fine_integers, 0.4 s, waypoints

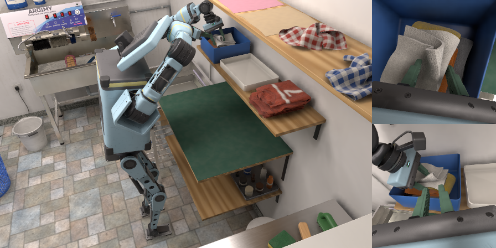R 494 126 1386, 87 26 -41, 28 -96 0, 20. L 596 193 1302, 26 -32 -91, -96 3 -28, 50. Base. Camera -79 -1405 2092, 20 74 -64, 95 -30 -5
49427,12643,138554,-24914,-3609,-16063,1956,59589,19269,130157,20702,-22370,6495,5024,0,0,0

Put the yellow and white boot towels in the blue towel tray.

49470,12649,138545,-24916,-3606,-16059,1956,58985,19288,130689,20751,-22518,6798,5433,-9,-13,-1
